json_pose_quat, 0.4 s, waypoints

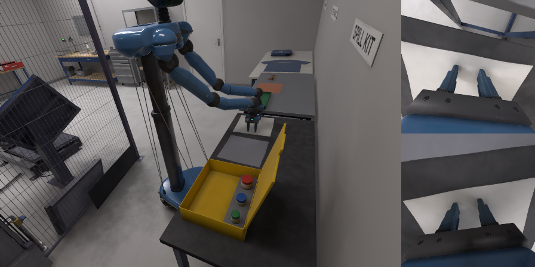R 555 48 865, 0 0 -100, -97 25 0, 43. L 606 241 865, 0 0 -100, 97 -25 0, 46. Base. Camera 441 -1285 1702, -18 82 -54, 98 15 -10
{"right": {"position": [0.555, 0.048, 0.865], "rotation": [0.002, -0.611, 0.792, 0.001], "gripper": 0.043}, "left": {"position": [0.606, 0.241, 0.865], "rotation": [0.001, 0.791, 0.612, 0.001], "gripper": 0.046}, "base": [0.000, 0.000, 0.000]}

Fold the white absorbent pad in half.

{"right": {"position": [0.555, 0.048, 0.862], "rotation": [-0.002, -0.611, 0.792, -0.001], "gripper": 0.046}, "left": {"position": [0.606, 0.241, 0.860], "rotation": [0.001, 0.791, 0.612, 0.000]}}
